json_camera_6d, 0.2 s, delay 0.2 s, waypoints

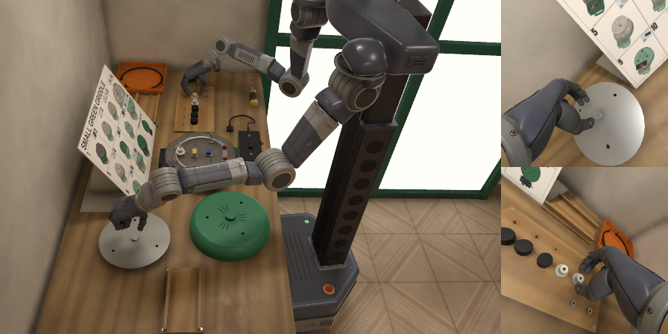R -227 -303 1819, -8 72 69, -100 -2 -9, 28, tips 15 25 124, 24 68 125, 6 69 125, -10 40 66, -22 39 60. L -330 161 1247, -8 72 69, 98 18 -7, 34, tips 14 -23 125, 24 -71 126, 6 -72 125, -10 -40 66, -22 -39 59. Base. Camera 1092, 8 -72 -69
{"right": {"position": [-0.227, -0.303, 1.819], "rotation": [0.055, 0.692, -0.720, -0.996, -0.017, -0.092], "gripper": 0.028, "thumb": [0.015, 0.025, 0.124], "index": [0.024, 0.068, 0.125], "middle": [0.006, 0.069, 0.125], "ring": [-0.010, 0.040, 0.066], "little": [-0.022, 0.039, 0.060]}, "left": {"position": [-0.330, 0.161, 1.247], "rotation": [0.178, -0.667, 0.723, 0.981, 0.182, -0.074], "gripper": 0.034, "thumb": [0.014, -0.023, 0.125], "index": [0.024, -0.071, 0.126], "middle": [0.006, -0.072, 0.125], "ring": [-0.010, -0.040, 0.066], "little": [-0.022, -0.039, 0.059]}, "base": [0.000, 0.000, 0.000]}

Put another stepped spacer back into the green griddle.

{"right": {"position": [-0.227, -0.298, 1.823], "rotation": [0.061, 0.696, -0.715, -0.995, -0.014, -0.099], "gripper": 0.028, "thumb": [0.015, 0.025, 0.124], "index": [0.024, 0.068, 0.125], "middle": [0.006, 0.069, 0.125], "ring": [-0.010, 0.040, 0.066], "little": [-0.021, 0.039, 0.060]}, "left": {"position": [-0.330, 0.162, 1.247], "rotation": [0.193, -0.668, 0.719, 0.978, 0.190, -0.085], "gripper": 0.034, "thumb": [0.015, -0.023, 0.125], "index": [0.024, -0.071, 0.126], "middle": [0.006, -0.072, 0.125], "ring": [-0.010, -0.040, 0.065], "little": [-0.021, -0.039, 0.058]}, "base": [0.000, 0.000, 0.000]}
